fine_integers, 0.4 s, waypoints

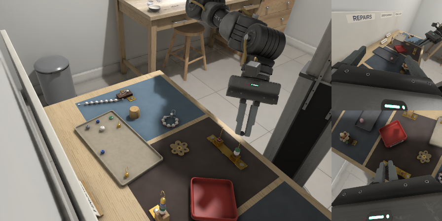R 392 -118 95, 57 25 -79, 40 -92 0, 11. L 604 259 214, 24 -94 -24, -97 -23 -7, 110. Base. Camera 842 -10 507, -61 -46 -65, -63 77 4
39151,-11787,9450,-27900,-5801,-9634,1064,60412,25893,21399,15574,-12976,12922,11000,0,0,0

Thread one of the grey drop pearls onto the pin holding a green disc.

40277,-11230,8836,-27889,-5798,-9615,0,60433,25894,21390,15572,-12974,12920,11000,-17,0,-5
